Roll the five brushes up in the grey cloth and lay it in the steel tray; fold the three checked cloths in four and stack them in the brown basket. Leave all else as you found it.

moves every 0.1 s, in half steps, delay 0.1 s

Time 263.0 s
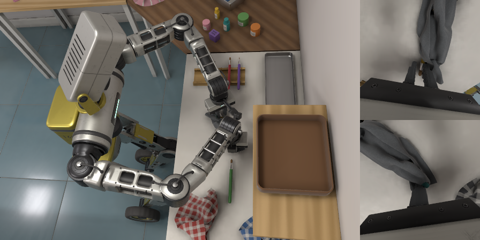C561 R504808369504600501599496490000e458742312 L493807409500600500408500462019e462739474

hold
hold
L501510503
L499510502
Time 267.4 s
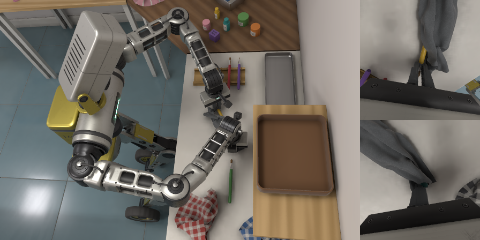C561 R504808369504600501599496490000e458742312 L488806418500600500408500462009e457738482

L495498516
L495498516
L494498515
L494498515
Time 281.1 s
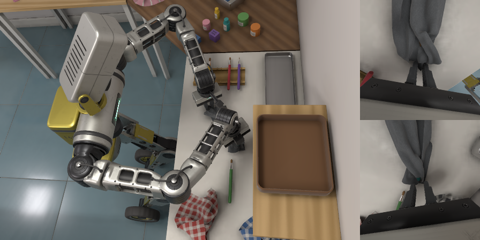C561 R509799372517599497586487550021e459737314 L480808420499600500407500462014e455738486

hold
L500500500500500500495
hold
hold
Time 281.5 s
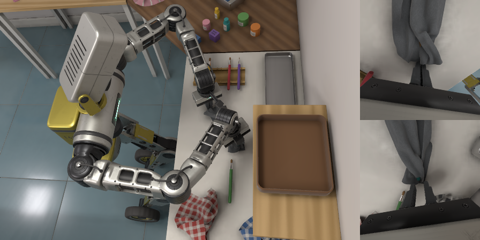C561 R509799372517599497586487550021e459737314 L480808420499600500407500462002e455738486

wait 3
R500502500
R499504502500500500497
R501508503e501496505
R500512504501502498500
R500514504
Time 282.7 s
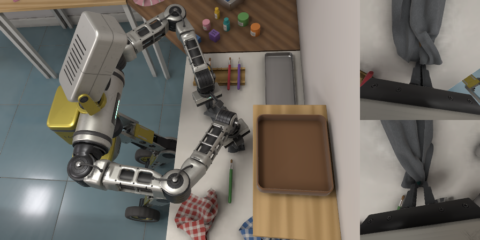C561 R509803373517598498586486549018e459738315 L480808420499600500407500462002e455738486

R500512500
R500508500
R500504500500500500497
R500502500500500500509
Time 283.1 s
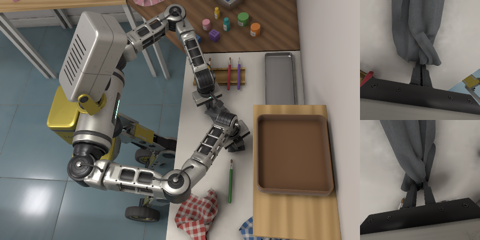C561 R509806373517599498586486549018e459740315 L480808420499600500407500462002e455738486

hold
hold
hold
hold
R500500500500500500497
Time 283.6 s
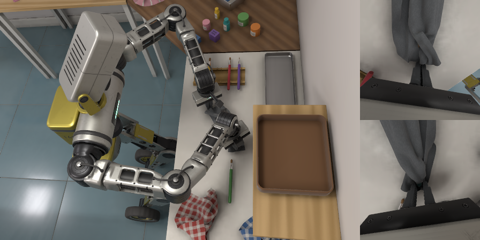C561 R509806373517599498586486549017e459740315 L480808420499600500407500462002e455738486

hold
R500500500500500500497
hold
R500500500500500500497
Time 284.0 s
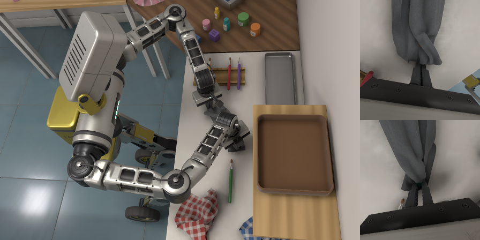C561 R509806373517599498586486549011e459740315 L480808420499600500407500462002e455738486

hold
R501508498500500500497
hold
hold
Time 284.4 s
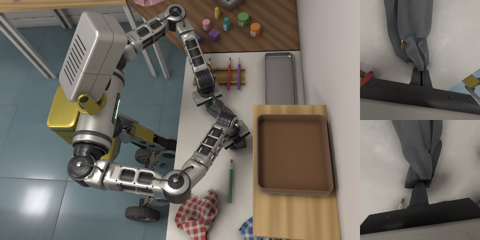C561 R509806373517598499586485549000e459740315 L480808420499600500407500462002e455738486

hold
hold
R500500500 L500500500500500500518
hold
hold
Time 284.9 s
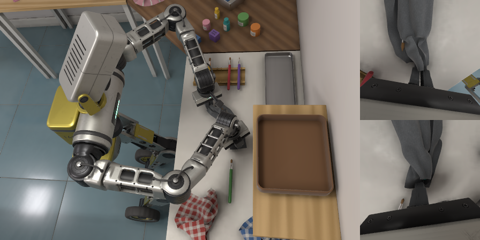C561 R509806373518598499586485549000e459740315 L480808420499600500407500462019e455738486

hold
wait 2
L500496500
R500500500500502500500 L499490502500500500497
R500500500502504501500 L499484502
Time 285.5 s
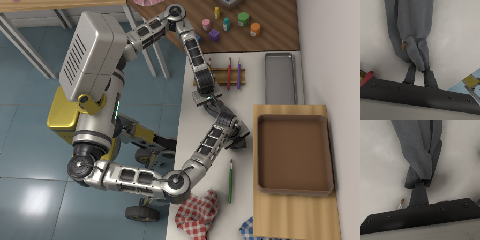C561 R509806373518598499586485549000e459740315 L480808420499600500407500462020e455738486

R500500500501506503500 L502478501
R498502499501506503500 L505474499
R497502501501508503500 L511474497
R498502499501508503500 L521478492
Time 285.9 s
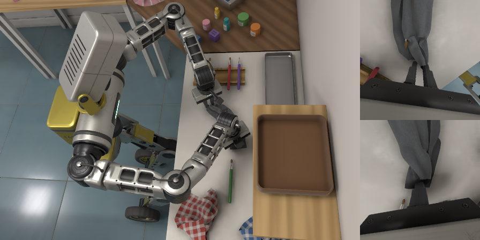C561 R508807373516599499588486545000e459740315 L481803420499600500407500462017e454736486

R498502499501508503500 L530482485498500499500
R498502499502510504500 L537490480
R499500502502510504500 L540496479
R500500500501508503500 L538502478
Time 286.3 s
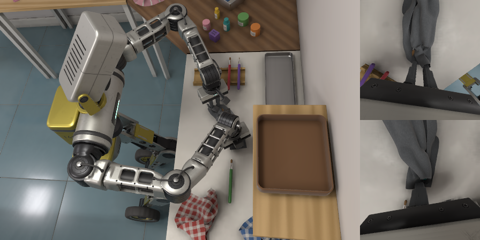C561 R508807372513599499592488538000e459741315 L488799417500600500407500462017e457735483

R500502500501508503500 L533504482
R498502499501510503500 L526506487
R497500501501510503500 L518510489
R497500501502508504500 L510514494
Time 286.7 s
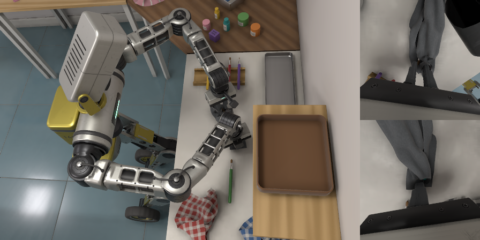C561 R508807372511599499594490532000e459741316 L494801413500600500407499462017e461736477

R500502500502508504500 L505516499
R500502500501508503500 L501516498
R497502501501508503500 L498516499
R498502499501508503500 L500514500
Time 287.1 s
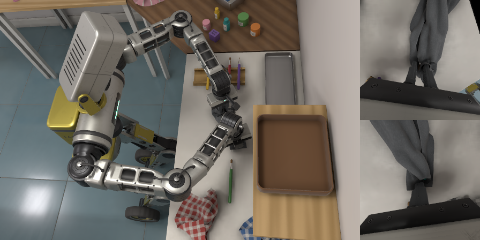C561 R508807372509600499596492526000e459742317 L495804413500600500407500462017e461737476

R500500500501506503500 L502512501
R500500500 L500508500
R500500500500502500500 L500506500
R500500500500502500500 Le502496497
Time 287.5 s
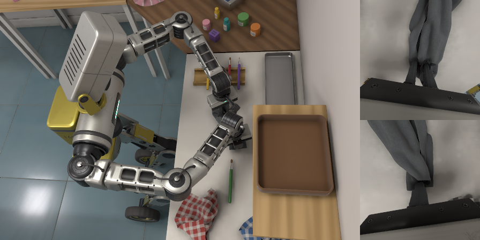C561 R507807372507600499597493522000e459742317 L495806413500600500407500462017e461739475

R500500500
hold
hold
hold
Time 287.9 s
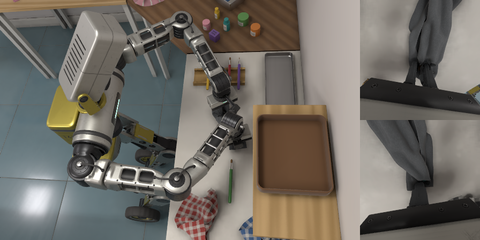C561 R507807372507600499597493522000e459742317 L495806413500600500407500462017e462738475

R500502500
R500504500
R500506500
R500506500
hold
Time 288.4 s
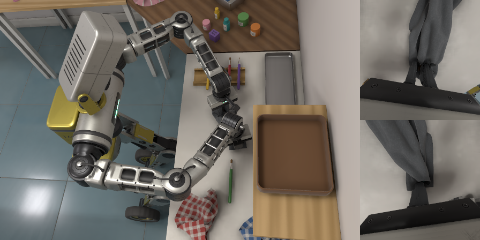C561 R507808372507600499597493522000e459742317 L495806413500600500407500462017e461738475

hold
R500506500
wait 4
L500496500
L498490499
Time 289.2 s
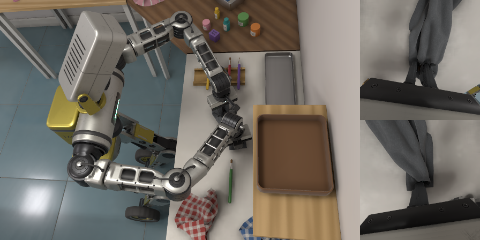C561 R507808372507600499597493522000e459742317 L495806413500600500407500462017e462738475

L498484499503498499500
L498480499
L502480501500500500500
L505484503
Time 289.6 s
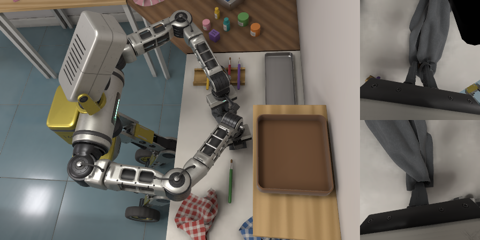C561 R507808372507600499597493522000e459742317 L495803413500600501408501461017e462736475

L513492505
L518498508
L517500507
L513500505
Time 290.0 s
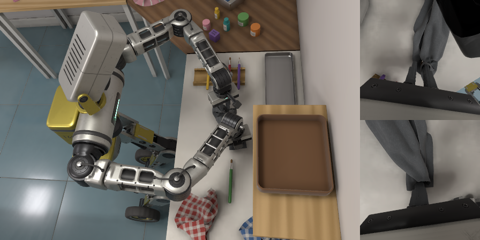C561 R507808372507600499597493522000e459742317 L497801414500600500408500461017e462736476

hold
hold
hold
L506502501
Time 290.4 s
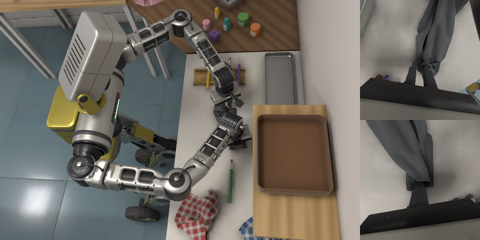C561 R507808372507600499597493522000e459742317 L499801414500600500408500461017e462736475

L511502504
L518502506
L519504507
L513510505
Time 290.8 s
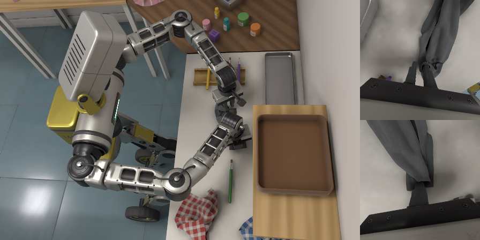C561 R507808372507600499597493522000e459742317 L502801415500600500408500461017e462736475

L508514502
L503514499
L498514499
L492510498
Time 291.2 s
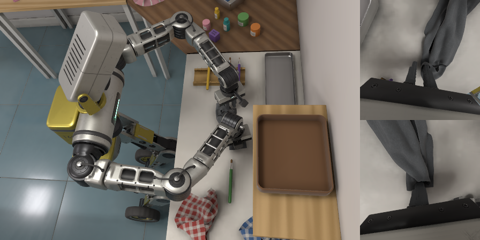C561 R507808372507600499597493522000e459742317 L503804416500600500408500461017e462737474

L489504496
L487502495
L485502494
L485500494e499494502
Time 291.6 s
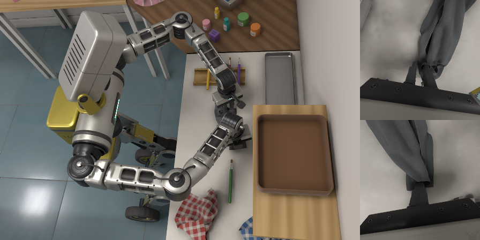C561 R507808372507600499597493522000e459742317 L500805415500600500408500461017e462738475

L485500494e499494502
L485500494e499498502
L482502494e500502500
L487502495e501498503
